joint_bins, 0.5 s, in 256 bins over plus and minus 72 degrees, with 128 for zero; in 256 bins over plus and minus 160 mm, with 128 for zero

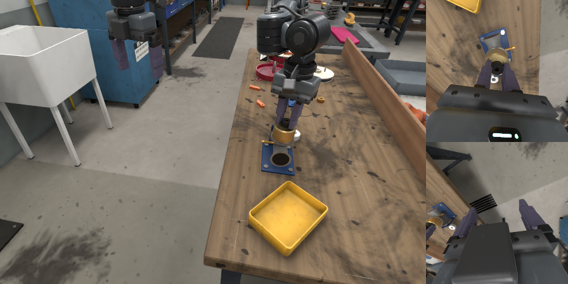R joints 21 -10 -40 84 21 -108 21, 460 48 249, 0 0 -100, 0 -100 0, 94. L joints -5 8 6 98 68 -100 94, 348 402 138, 0 0 -100, -22 -98 0, 26. Torso joints 700. Base. Camera 898 453 483, -70 -33 -63, -43 90 1

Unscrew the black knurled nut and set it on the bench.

128 128 128 128 128 128 128 255 129 130 126 127 135 126 207 0 128 128 128 128
